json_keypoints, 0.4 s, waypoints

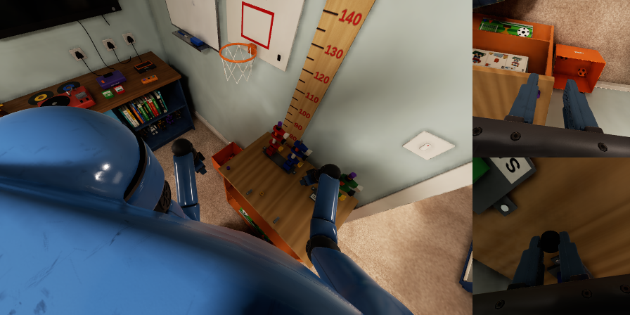R 584 -137 770, 17 18 -97, -74 68 0, 23. L 344 369 873, 16 -6 -98, 37 93 0, 34. Base. Camera 91 32 1593, 47 25 -85, 47 -88 0
{"right": {"points": [564.0, -158.3, 886.5, 599.9, -151.2, 770.2, 568.2, -122.0, 770.2]}, "left": {"points": [324.1, 376.4, 990.8, 353.7, 393.9, 872.7, 333.4, 343.5, 872.6]}, "base": [0.0, 0.0, 0.000]}

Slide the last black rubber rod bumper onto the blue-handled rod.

{"right": {"points": [584.9, -154.7, 1031.2, 611.5, -138.1, 915.0, 596.1, -125.2, 915.0]}, "left": {"points": [324.0, 376.5, 990.9, 353.6, 393.9, 872.7, 333.2, 343.5, 872.7]}}
